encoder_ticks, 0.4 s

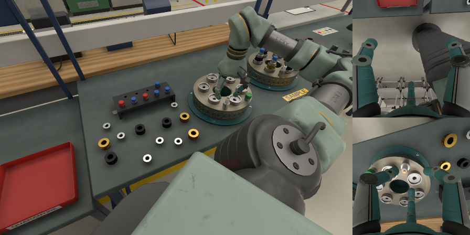R joints 111 111 -98 115 -139 129 118, 221 -581 159, 0 0 -100, 94 34 0, 59, tips 0 -38 147, 33 19 147, -32 19 147. L joints 117 34 -78 117 -103 128 -47, 355 127 364, 0 0 -100, 0 -100 0, 142, tips 0 82 147, 71 -41 147, -71 -41 147. Torso joints 416. Base. Head -53 49. Camera 70 -65 582, 40 -53 -75, -80 -60 0
3308,3309,931,3354,468,3520,3390,59,0,-38,147,33,19,147,-32,19,147,3382,2434,1156,3374,878,3507,1513,142,0,82,147,71,-41,147,-71,-41,147,416,0,0,2048,1445,2601

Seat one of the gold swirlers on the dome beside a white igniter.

3274,3213,876,3375,557,3381,3041,60,0,-38,147,33,19,147,-32,20,147,3382,2434,1157,3376,878,3506,1515,142,0,82,147,71,-41,147,-71,-41,147,417,0,0,2048,1445,2602
